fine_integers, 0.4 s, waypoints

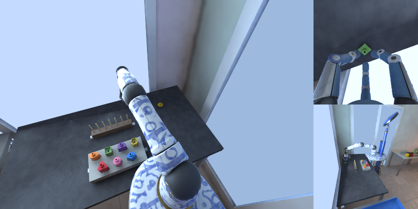R 720 -5 84, 9 -1 -100, 87 49 8, 31, tips 0 -24 146, 20 11 147, -20 12 147. Base. Camera 10 116 802, 59 -30 -75, -45 -89 0
71979,-519,8372,15455,26401,604,3065,0,-2358,14637,2008,1122,14658,-2037,1151,14680,0,0,0

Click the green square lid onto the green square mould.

73465,-1629,2722,15456,26271,773,3113,0,-2283,14659,1956,1123,14669,-2068,1159,14690,-3,-7,0
